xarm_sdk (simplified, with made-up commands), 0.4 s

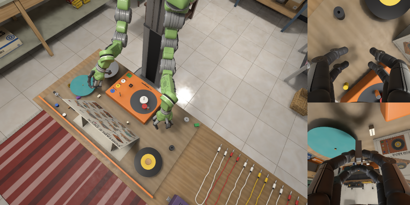R 615 -21 121, 52 -19 -83, 33 94 0, 9, tips 18 -12 146, 18 13 146, -18 6 144, -18 -6 144. L 537 508 120, 21 14 -97, 70 -72 5, 46, tips 18 31 146, 18 -31 147, -18 -31 146, -18 31 146. Base. Camera 876 588 1114, -39 -20 -90, -61 78 10
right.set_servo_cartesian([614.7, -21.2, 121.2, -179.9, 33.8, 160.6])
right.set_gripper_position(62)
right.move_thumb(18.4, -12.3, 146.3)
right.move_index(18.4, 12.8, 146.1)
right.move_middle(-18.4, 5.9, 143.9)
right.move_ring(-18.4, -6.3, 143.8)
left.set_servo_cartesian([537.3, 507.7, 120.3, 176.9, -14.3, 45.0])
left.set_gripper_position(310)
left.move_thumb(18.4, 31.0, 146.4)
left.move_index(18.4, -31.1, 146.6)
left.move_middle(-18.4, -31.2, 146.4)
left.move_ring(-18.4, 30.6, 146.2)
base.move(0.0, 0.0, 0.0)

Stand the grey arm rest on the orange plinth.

right.set_servo_cartesian([540.2, 53.0, 132.9, -179.8, 33.9, 168.8])
right.set_gripper_position(0)
right.move_thumb(18.4, -5.8, 143.8)
right.move_index(18.4, 3.3, 142.6)
right.move_middle(-18.4, 3.4, 142.4)
right.move_ring(-18.4, -3.9, 142.3)
left.set_servo_cartesian([507.0, 556.4, 120.0, 178.6, -14.9, 44.9])
left.set_gripper_position(313)
left.move_thumb(18.4, 31.1, 145.8)
left.move_index(18.4, -31.0, 146.7)
left.move_middle(-18.4, -31.5, 146.5)
left.move_ring(-18.4, 30.9, 146.3)
